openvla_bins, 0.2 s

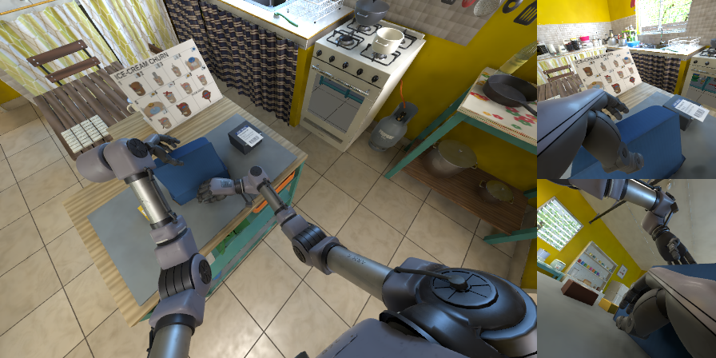R -261 87 720, -80 48 37, -56 -35 -75, 12, tips 15 34 124, 22 60 125, 5 60 126, -12 61 121, -31 61 109. L -308 -84 607, 44 22 87, 41 81 -41, 74, tips 15 -9 124, 25 -99 126, 5 -96 125, -14 -84 121, -36 -85 110. Base. Camera 725, 0 -47 -88

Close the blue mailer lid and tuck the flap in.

128 128 128 128 128 128 31 128 128 128 128 128 128 128 128 128 128 128 128 128 128 128 122 128 148 138 121 133 194 128 128 128 128 128 128 128 128 128 128 128 128 128 128 128 128 128 128
